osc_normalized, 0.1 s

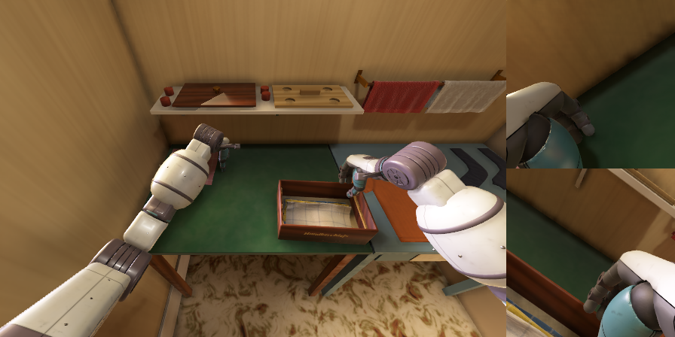R 608 -325 165, 3 0 -100, 100 0 3, 36, tips 21 30 153, 30 87 155, 6 87 154. L 853 133 49, 1 1 -100, -100 0 -1, 70, tips 21 -13 153, 30 -103 155, 6 -103 154. Base. Head 0 46. Camera 188 0 682, 70 0 -72, 0 -100 0

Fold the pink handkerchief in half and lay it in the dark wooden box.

[0.000, 0.000, 0.000, 0.000, 0.000, 0.000, 0.39, 0.000, 0.000, 0.000, 0.000, 0.000, 0.000, 0.000, 0.000, 0.000, 0.023, 0.075, -0.018, 0.000, 0.000, 0.000, -0.18, 0.000, 0.000, 0.000, 0.000, 0.000, 0.000, 0.000, 0.000, 0.000, 0.000, 0.000, 0.000, 0.000, 0.000]
